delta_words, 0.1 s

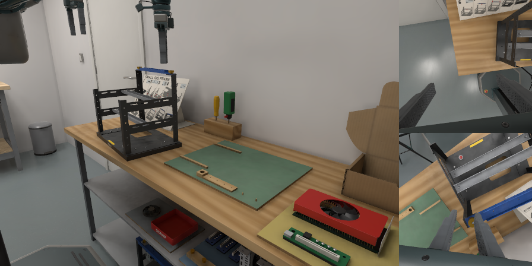R -145 42 1076, 0 100 0, -4 0 100, 36. L -633 -87 1423, 0 100 0, 70 0 -71, 128. Base. Camera 1219, 0 31 95, 100 0 0

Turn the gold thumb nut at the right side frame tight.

R left 44 up 20 near 43 tipaway 0 L near 1 tipaway 0 B500500500
